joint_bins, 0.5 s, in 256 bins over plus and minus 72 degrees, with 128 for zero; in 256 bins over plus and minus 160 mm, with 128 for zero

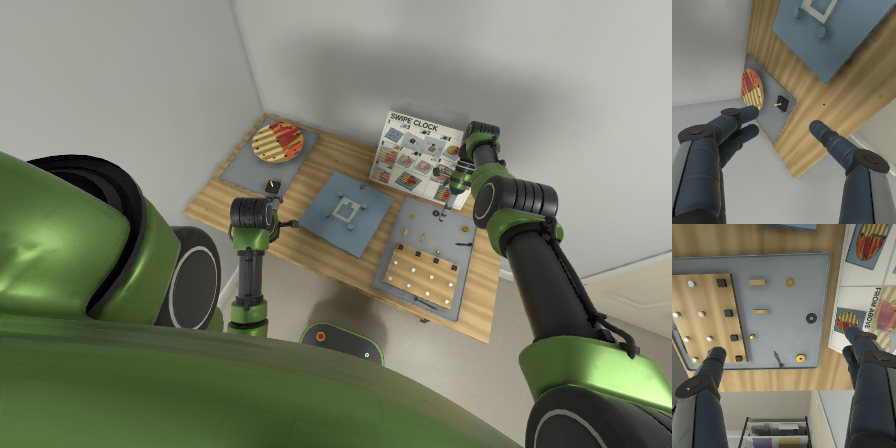R joints -4 60 14 3 -115 4, 674 -173 1058, 0 0 -100, 100 0 0, 126, tips 0 -75 146, 12 74 147, -12 74 147. L joints 19 -22 137 0 -107 0, 406 329 1112, 70 24 -67, -64 -21 -74, 55, tips 0 37 145, 12 -35 147, -12 -35 147. Torso joints 823. Base. Camera 95 20 1808, 43 16 -89, 34 -94 0

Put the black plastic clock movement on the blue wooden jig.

128 125 134 128 125 128 255 128 128 128 128 128 128 128 128 128 128 127 129 128 128 128 113 128 128 128 128 128 128 128 128 128 128 193 225 143
